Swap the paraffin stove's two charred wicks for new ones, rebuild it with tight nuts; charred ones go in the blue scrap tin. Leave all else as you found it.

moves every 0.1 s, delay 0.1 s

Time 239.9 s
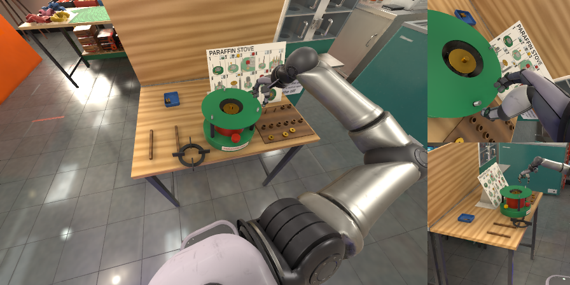C555 R547587361502600501467500594045t513509605i520566605m505566605r492534555e597568282 E478555

R555542494499495500500t500503500i501500500m500499500r500500501
R551548494499495500500t500495501i501505501m500505502r500500501e506534471
R548552494500495501500t500498500
R547553494500496501500i500502500m500502500
R546552495500496500500
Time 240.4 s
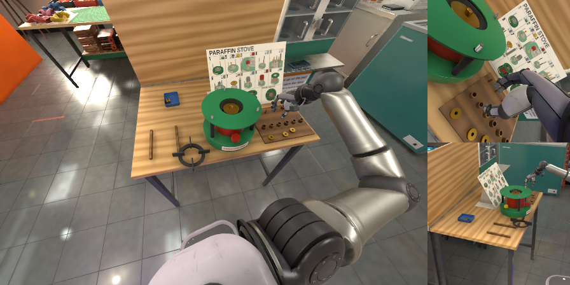C555 R569603358501600500460500592037t513515605i520564606m506564606r492534556e600584271 E478555

R543549495500496500500
R537542495
R528533496500498500500
R518521497500498500500
R509511499
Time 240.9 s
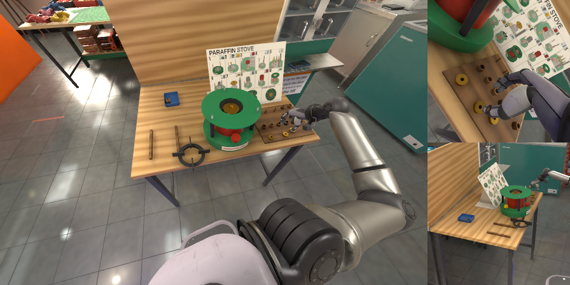C555 R586621356500600500456500590038t513514605i520565605m506565605r492534556e600591264 E478555

hold
hold
hold
hold
R499508500e498505500
R499517500
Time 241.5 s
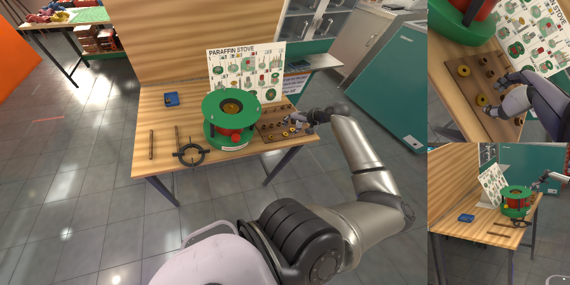C555 R588624356500600500454500589038t513514605i520565605m506565605r492534556e600591263 E478555

R499523500
R499524500t500505500i500496500m500496500
R499521500i500495500m500495500
R499516500t500505500i500495500m500495500
R499511499t500505500i500495500m500495500
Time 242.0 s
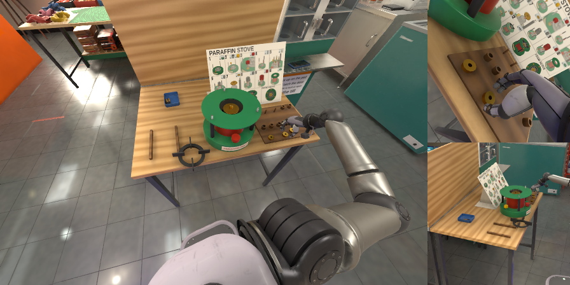C555 R588632356500600500454500589032t513517605i520562605m506562605r492534556e600593263 E478555

Rt500504500i500495500m500495500
Rt500504500i500495500m500495500
Rt500505500i500495500m500495500
Rt500501500i500499500m500499500
Rt500508498i499497499m500497499r500500499
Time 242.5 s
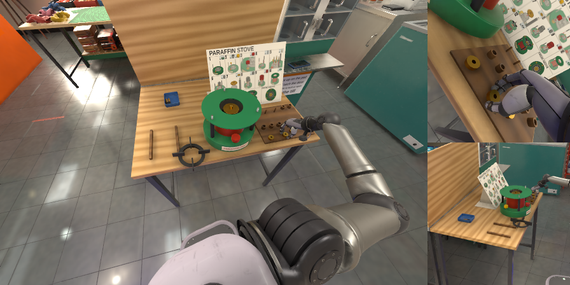C555 R588635356500600500454500589021t513522605i520555606m506556606r492534555e600594263 E478555

Rt501516495i499493498m499493497r500500497
Rt502520493i498491497m499491496
Rr500500498
Rt502519494i499489497m500489496r500500498
R499497500t501519494r500500498
R499484500r500500498
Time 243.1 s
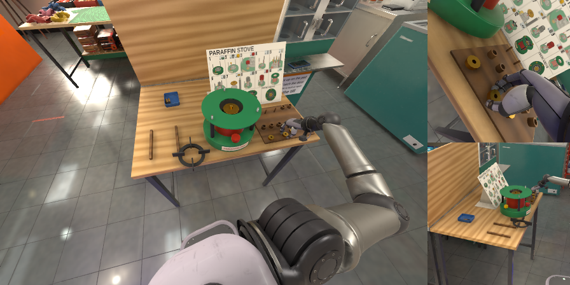C555 R588635356500600500454500589018t513524604i520554605m505555605r492534552e600594262 E478555

R497468500
R490450500500497500500i498491497r500500498e502490507
R480439500500494500500e502486512
R467435501500490500500e501483517
R456437501500487500500r500501498e500480521
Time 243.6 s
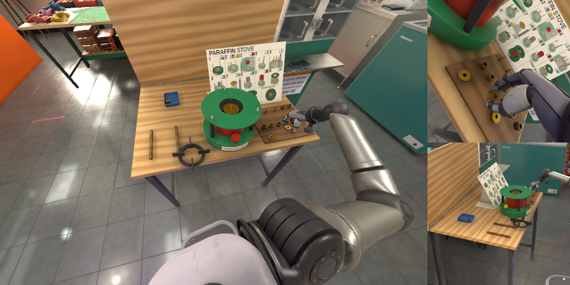C555 R586623356500600500452500588018t513524604i520554605m505555605r492534549e600591264 E478555

R450440500499484500500
R446442500499483500500
R446442500500482500500
R445444500500482500500r500501499
R443452500500482500500
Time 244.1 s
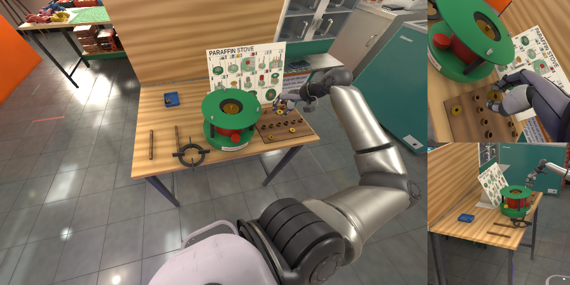C555 R566597357500600500434500575018t513524604i520554605m505555605r492535547e600581273 E478555

R442462500500482500500
R450476500500484500500
R461486500500488500500
R476494499
R487497499500496501500
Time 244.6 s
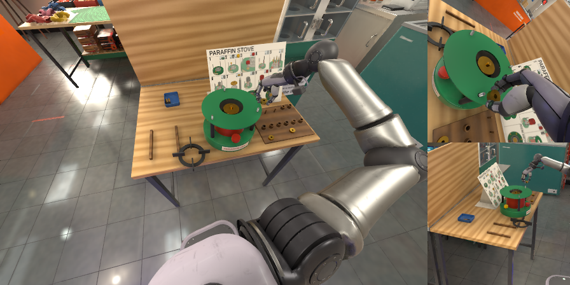C555 R547585357501600500419501559018t513524604i520554605m505555605r492536546e597567282 E478555

hold
hold
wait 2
R500501499
R500503499
R500505499
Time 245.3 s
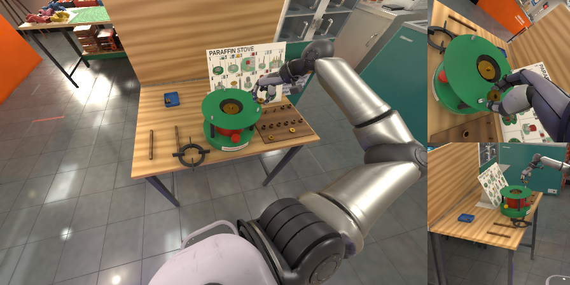C555 R544585357500600500418500557018t513524604i520554605m505555605r492536546e596566283 E478555

R499506499
R499506499
R499506499
R499506499
R499507499
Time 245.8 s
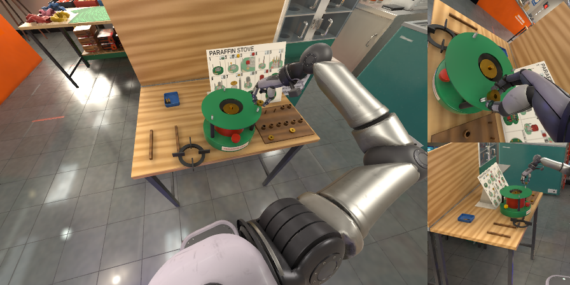C555 R545587357500600500418500557018t513524604i520554605m505555605r492536546e597567283 E478555

R499507499
R499507499
R499506499
R500506499
R500506500
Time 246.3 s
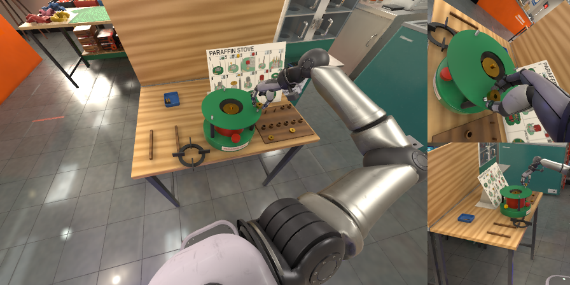C555 R545590357500600500418500557018t513524604i520554605m505555605r492536546e597568282 E478555

R499507500
R499507500
R499507499
R499505499
hold
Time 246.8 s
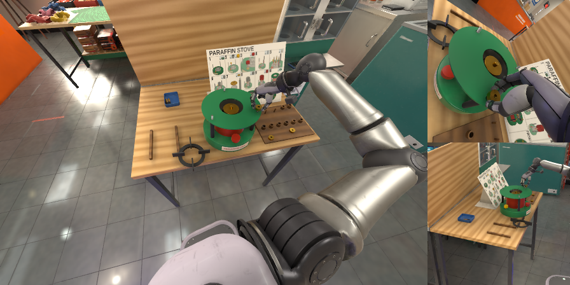C555 R545593357500600500418500557018t513524604i520554605m505555605r492536546e597569282 E478555

hold
hold
hold
R490499501t501515496i498493498m500492497
R481499503t500505499i499498499m500497499
R475499503t500500499i500501500m500501500
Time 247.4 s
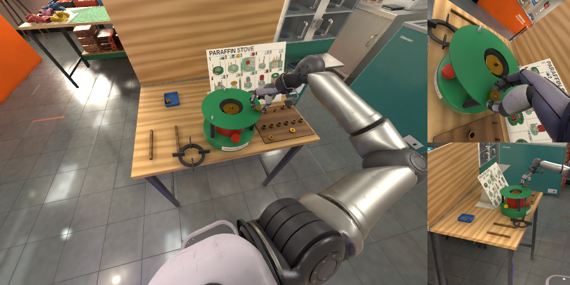C555 R544594357500600500418500557018t513523605i520553605m505555605r492536546e597569282 E478555

R474499505t501501500i501505501m500504501
R478500508t502504499i501506501m500506501
R484500512t500506499i501506500m500506500
R492500515t497503499i500509500m500508500r500499504
R499500516t496501499r500498506
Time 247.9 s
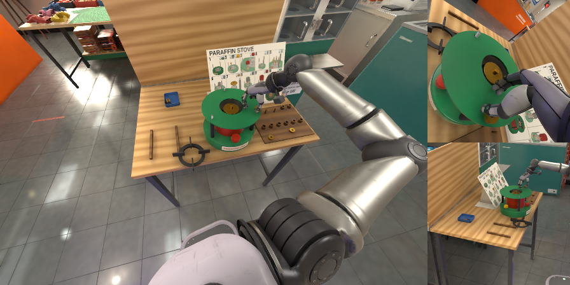C555 R537594358500600500418500557032t516512605i520557606m505558606r492536546e595564286 E478555

R505500515t494500499r500499507
R510501512t491499499
R514501507t490496500r500500503
R516502502t491493500
R515502495t493490501
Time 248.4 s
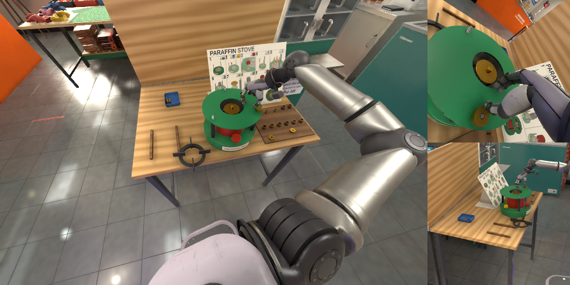C555 R538594363500600500418500558032t515520603i520565605m505565606r492534554e594561288 E478555

R512501489t497489501
R506500485t500489501
R500499484t503492501
R494499486t504496501
R490499489t506499501
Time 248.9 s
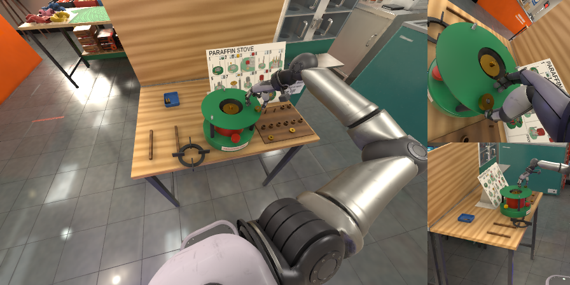C555 R542594360500600500418500557043t506509604i520565605m505565606r492534555e595565285 E478555

R487499493t505502501
R485499498t506505500
R485500504t504507500
R487500509t502509500
R491500513t500511500
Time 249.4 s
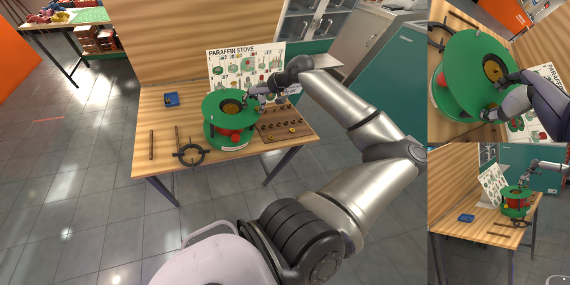C555 R538594358500600500418500557047t514505605i520565605m505565606r492534555e595565285 E478555

R497500516t498512499
R504500516t495512499
R510500514t492508499
R514501508t491503499
R516501502t492498500
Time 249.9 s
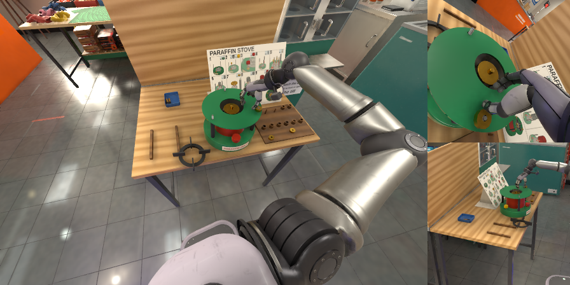C555 R537594363500600500418500557032t518521604i520565605m505565606r492534555e594561288 E478555

R514501495t493494500
R512501490t495491501
R507500486t498488502
R502500484t501486502
R495500484t505487502
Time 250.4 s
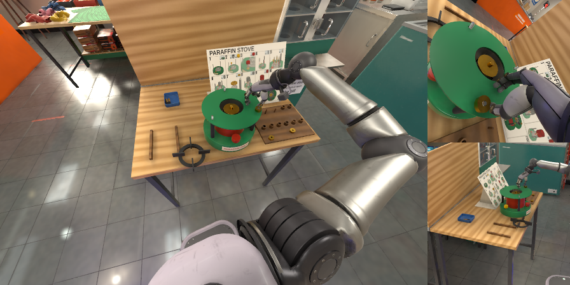C555 R542594362500600500418500557031t506522603i520565605m505565606r492534555e595564285 E478555

R490499486t508491501
R486499491t510496501
R484499497t510501501
R485500504t509505501
R487500509t506508500
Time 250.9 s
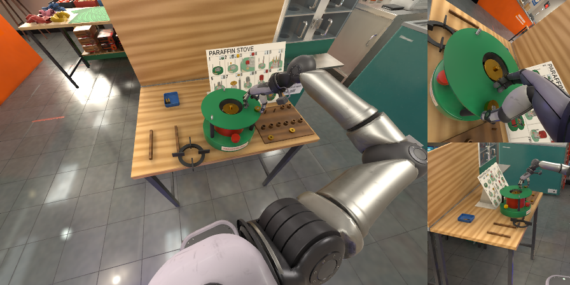C555 R539594358500600500418500557048t510504604i520565605m505565606r492534555e596566284 E478555

R492500513t502510500
R498500515t499509499
R504499514t496509499
R509500512t493507500
R513501508
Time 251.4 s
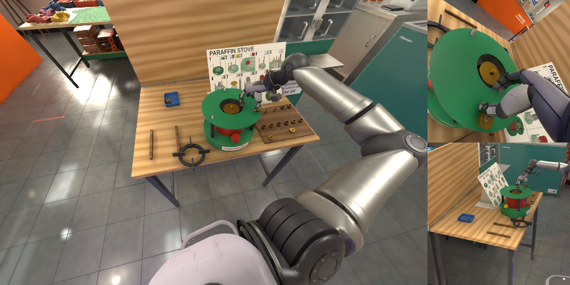C555 R536594362500600500418500557038t522514604i520565605m505565606r492534555e594562288 E478555

R516501503t490499500
R515502496t489495500
R514502490t490490501
R508501486t493487502
R504501484t498484502
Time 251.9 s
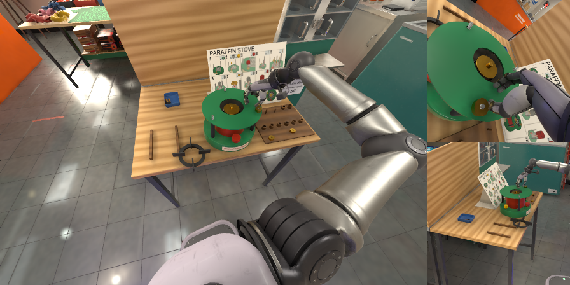C555 R541594363500600500418500557026t509526602i520565605m505565606r492534555e595563286 E478555

R500500486t502485501
Rt506489501
Rt508494501
Rt506501501
Rt504505500
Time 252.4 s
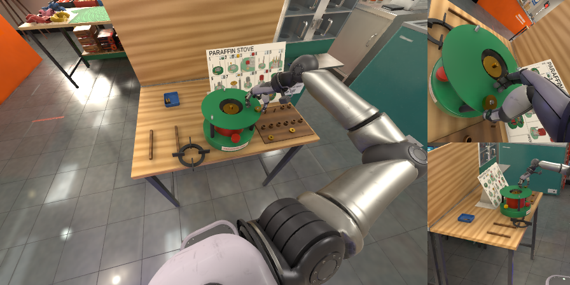C555 R542595359500600500418500557045t509507604i520565605m505565606r492534555e596566284 E478555

Rt502507500
Rt502507500
R497499499t502507500
R494499497t502508500
R489499495t502508499
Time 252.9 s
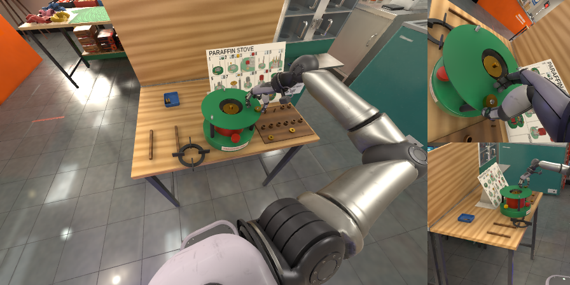C555 R542595359500600500418500557043t512509605i520565605m505565606r492534555e596567284 E478555

R485499496t502509499
R483499500t503511499
R484499505t502512499
R487499511t500512499
R492500514t498511499
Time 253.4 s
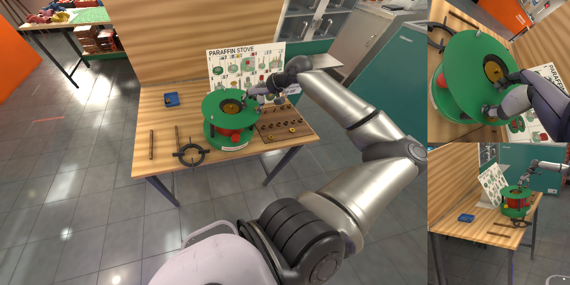C555 R537595358500600500418500557039t517513604i520565605m505565606r492534555e595565285 E478555

R498500516t496507499
R505500514
R508500510t497497500
R507500506t497495501
Rt498493501
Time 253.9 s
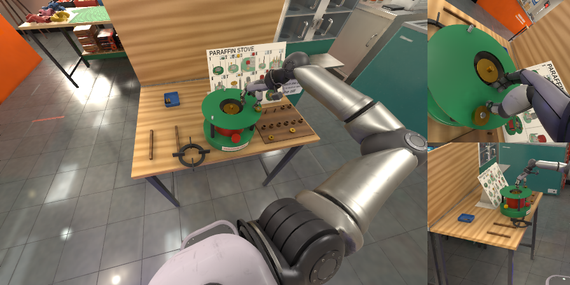C555 R538594363500600500418500557030t513522603i520565605m505565606r492534555e593561288 E478555

R502500501t498492501
Rt498490501
Rt498490501
Rt499489501
Rt500489501
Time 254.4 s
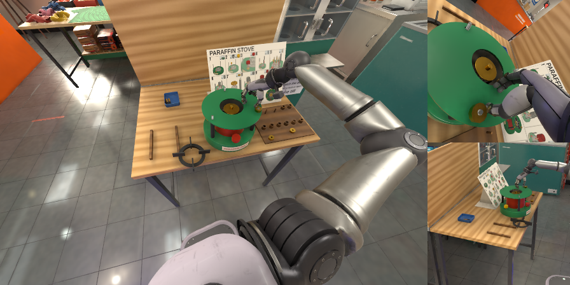C555 R538594364500600500418500557034t511519604i520565605m505565606r492534555e593561288 E478555

Rt501488500
R503500498
R505500497t502488500
R507500497
R508500495t504489500
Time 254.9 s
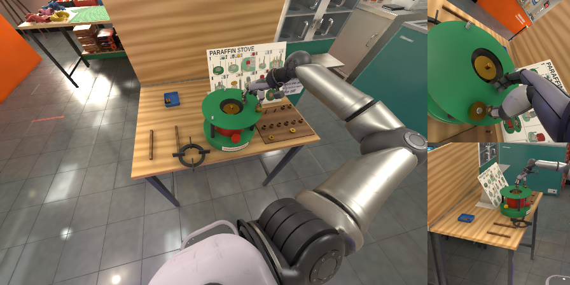C555 R539594364500600500418500557037t510515604i520565605m505565606r492534555e593561288 E478555

R507500494
R506500493t505493500
R504499492t505496501
R503498491t505499501
R502498492t504503501
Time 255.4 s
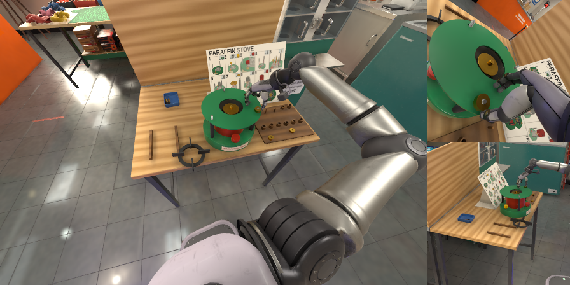C555 R542595363500600500418500557048t513504605i520565605m505565606r492534555e594563286 E478555

R501499492t502505500
R499500492t502506500
R498499491t501507500
R496499491t502507500
R495499492
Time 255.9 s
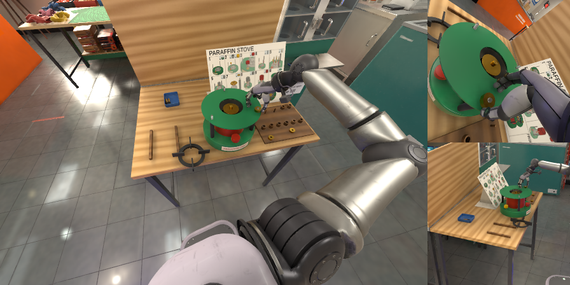C555 R542595360500600500418500557044t513508605i520565605m505565606r492534555e595566284 E478555

R494499494t501507499
R492499495t501507499
R491499496t501508499
R490499497
R490499498t501509499
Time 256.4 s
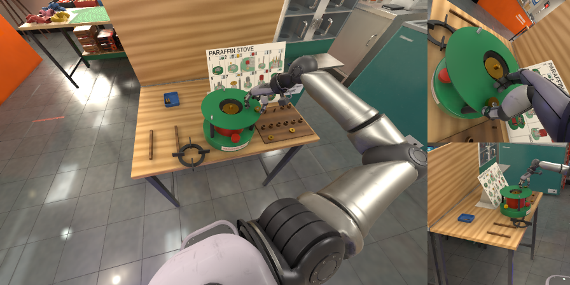C555 R540595357500600500418500557042t513510605i520565605m505565606r492534555e596567283 E478555

R490499500
R490499502t500509499
R491499504t499508499
R492499505
R493500507t497505500
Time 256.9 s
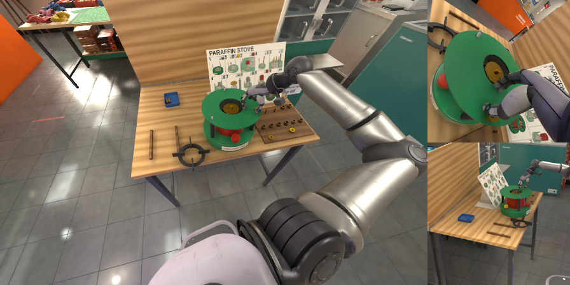C555 R537595358500600500418500557035t516517604i520565605m505565606r492534555e596566285 E478555

R495500507t496502500
R496500507t496500500
R497500508t495499500
R499500508t495497500
R500500508t496496501
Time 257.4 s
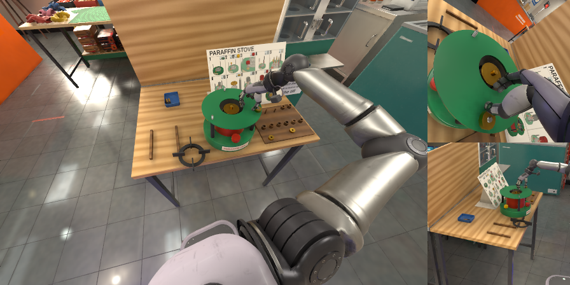C555 R536594360500600500418500557032t514520604i520565605m505565606r492534555e594563287 E478555

R502500507t497494501
R503500507t497494501
R504500506t497493500
Rt496493500
R503500502t495492500
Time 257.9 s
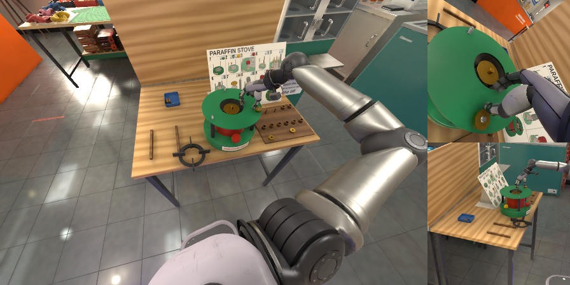C555 R536594363500600500418500557034t514518605i520565605m505565606r492534555e593561288 E478555

Rt495491500
Rt495490500
Rt495489500
Rt494489500
R501499500t494488500
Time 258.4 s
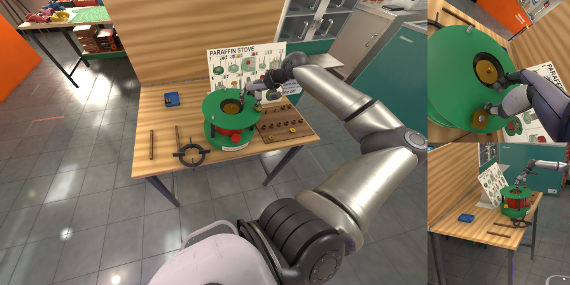C555 R537594363500600500418500558035t514517604i520565605m505565606r492534555e593561288 E478555

R498494501t494487499
R496490502500499500500t494487499
R499486500500495500500t495487499
R503486496500491500500
R507490492500487500500t500494500
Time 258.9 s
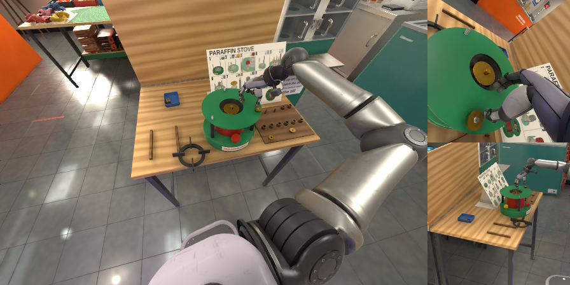C555 R536592364500600500418500557043t509509604i520565605m505565606r492534555e592559289 E478555

R509494491500485500500t503504501
R510497491500485500500t504509501
R510498491500484500500t504509501
R510499491500484500500
R510500491500484500500
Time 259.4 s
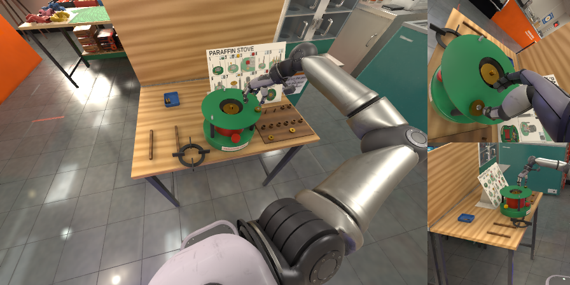C555 R540590361500600500408500538040t512512605i520565605m505565606r492534555e592560289 E478555

R511500491500484500500
R511500491500484500500
R510502491500485499500
R508506492500487499500
R505512494
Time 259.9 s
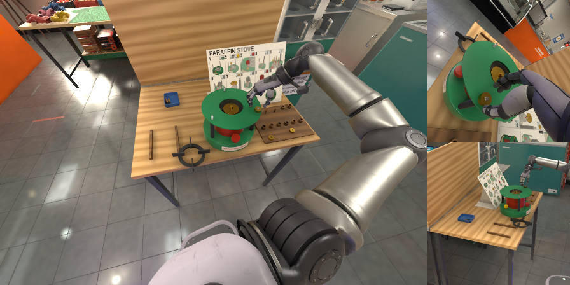C555 R544590358500600500402500519039t512514605i520565605m505565606r492534555e592560288 E478555

R503515497
R501512499
hold
R499502499
hold
